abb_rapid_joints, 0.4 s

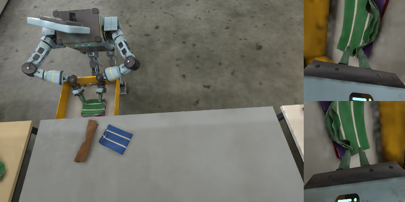R joints 118 32 -117 118 22 -61 19, 529 -82 698, 64 22 -74, 76 0 65, 25. L joints 118 30 -117 117 23 -61 19, 526 69 697, 63 -24 -74, -76 1 -65, 25. Torso joints 296. Base. Camera 1227 563 2000, -45 -3 -89, 4 100 -5
T_ROB_R: MoveAbsJ [117.7,32.1,-117.1,117.9,22.2,-60.9,19.0], vmax, fine, tool0;
T_ROB_R: g_MoveTo 25.3;
T_ROB_L: MoveAbsJ [117.6,30.3,-116.8,117.3,22.6,-60.9,18.8], vmax, fine, tool0;
T_ROB_L: g_MoveTo 25.2;
Set_torso [296.0];
Set_base [0.0,0.0,0.0];

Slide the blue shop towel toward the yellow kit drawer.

T_ROB_R: MoveAbsJ [119.6,32.4,-116.5,118.7,29.6,-59.7,16.7], vmax, fine, tool0;
T_ROB_R: g_MoveTo 31.3;
T_ROB_L: MoveAbsJ [119.8,30.6,-116.6,118.2,30.0,-59.5,16.8], vmax, fine, tool0;
T_ROB_L: g_MoveTo 31.2;
Set_base [0.0,0.1,0.0];
